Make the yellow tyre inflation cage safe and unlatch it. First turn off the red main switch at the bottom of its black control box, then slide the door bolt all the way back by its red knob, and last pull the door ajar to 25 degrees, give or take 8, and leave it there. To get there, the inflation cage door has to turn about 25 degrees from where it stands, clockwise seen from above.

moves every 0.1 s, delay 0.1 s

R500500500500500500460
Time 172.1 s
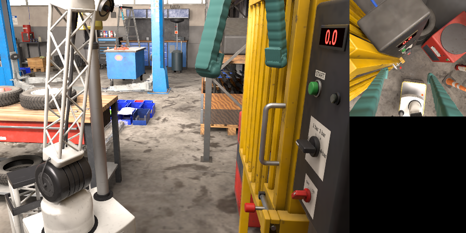C518 R534521401500600500422500437190e434457470

R498501500499500499460
R494502500498501498460
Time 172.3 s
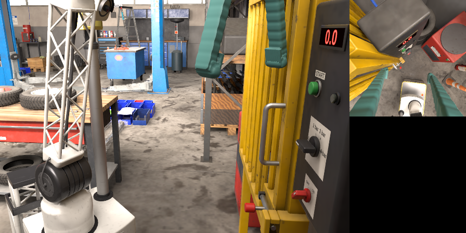C518 R534521401500600500422500437190e434457470

R487504499497502495460
R480508498495503493460
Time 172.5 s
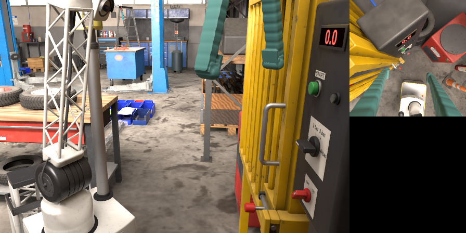C518 R532522401502600498422500438175e431457472

R476509498492503490460
R477510497490503489460
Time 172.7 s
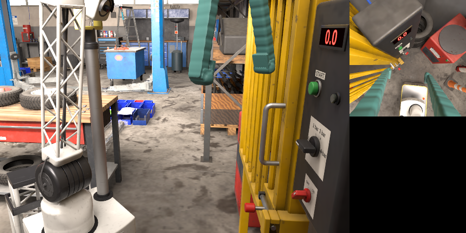C518 R528524401507600495421502439158e423455477

R477511496489504489460
R480513495488505488460
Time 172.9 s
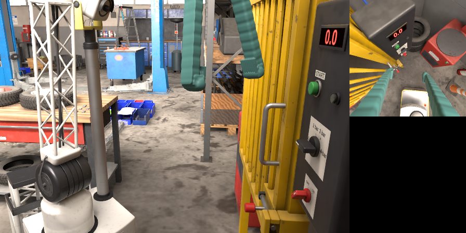C518 R523526400514598487420504441140e410453485

R482514495486505488460
R485515494486505488460
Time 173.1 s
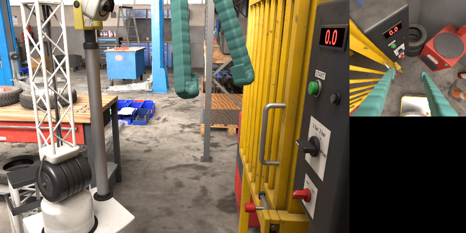C518 R519529399522595479418506443122e398452494

R488515493485504487460
R490516492485504487460
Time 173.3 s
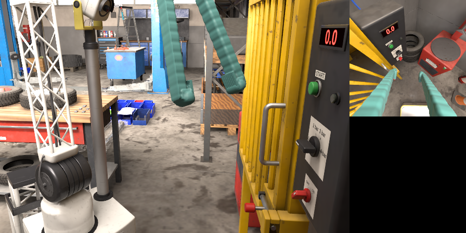C518 R516533398528591468416507446104e385452503

R492515494486504487460
R497517493487503487460
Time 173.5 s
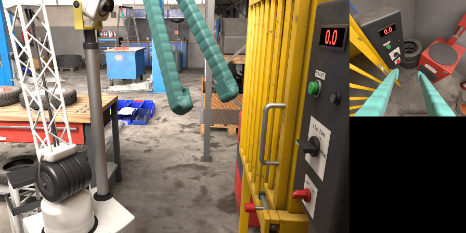C518 R514536396535584458416509447086e373454511

R499516492486502486464
R501517491487501486500
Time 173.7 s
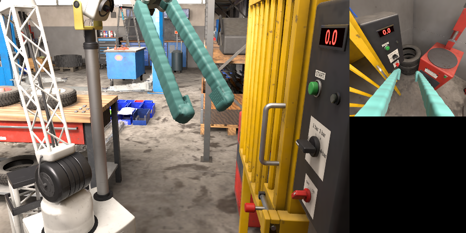C518 R514540395541576449415512448068e364456516

R503517492488500486500
R506518491490499485500
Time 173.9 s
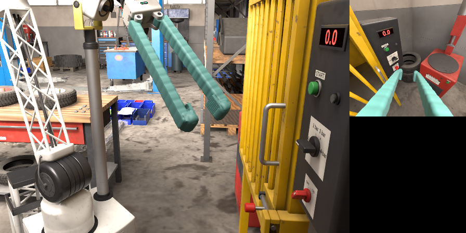C518 R514543393548566442416515447050e356459520

R508518492492498485500
R511520493496496486500
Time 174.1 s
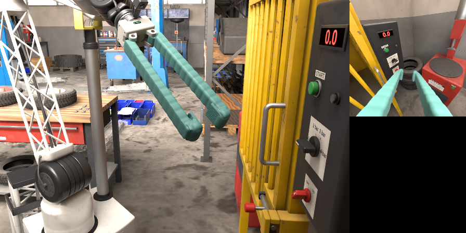C518 R515547391555556438419520445045e352460523

R513521494499494487500
R513520492501493488500
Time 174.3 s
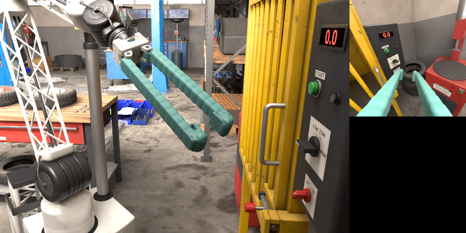C518 R518551389562549439423526442045e353461526

R512518491501494489500
R513518491502493491500
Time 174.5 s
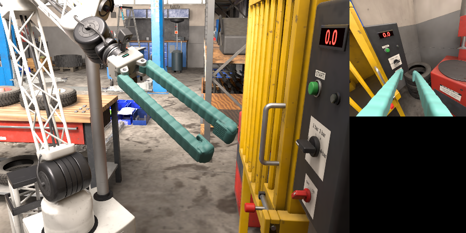C518 R520555388569543443429533438045e359460529

R514516491503493491500
R514516493504492493500
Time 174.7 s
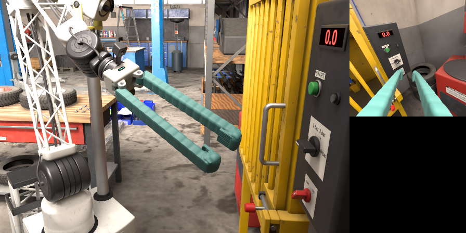C518 R523559386575539447434539435045e367458528

R513514493504491494500
R513514494505490495500
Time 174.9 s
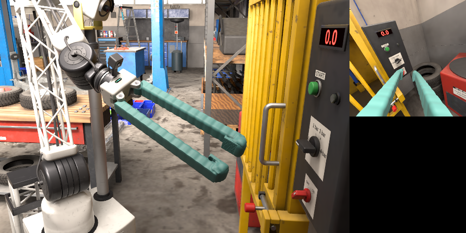C518 R526562384580537453440544433045e375456524

R514515493506489494500
R514515493507488494500
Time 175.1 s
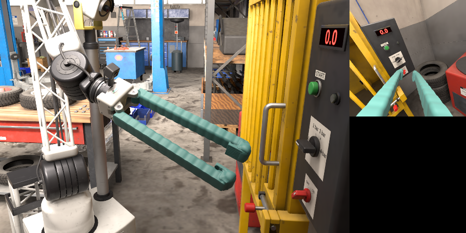C518 R529565383585535460447548430045e383454517

R514515493507487493500
R513513494506487493500
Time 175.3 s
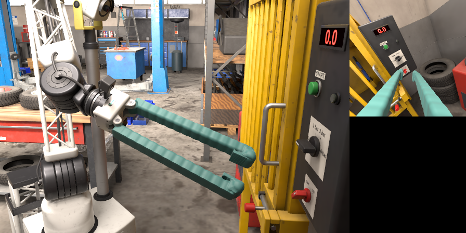C518 R531568382589533470456554429045e391452506

R512513494506487492500
R511511495506487492500
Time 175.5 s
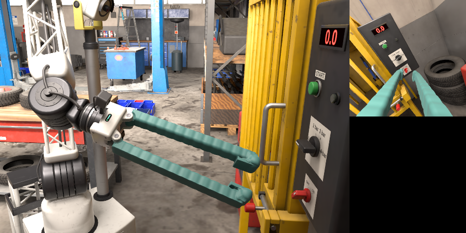C518 R534571380593530480465559427045e398452492

R510511495506488492500
R509509496505489492500
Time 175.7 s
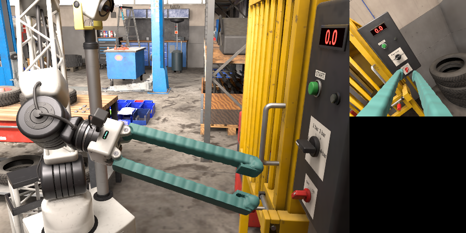C518 R536573379596525489475564427045e404453477

R507508496505490492500
R505505497504492494500
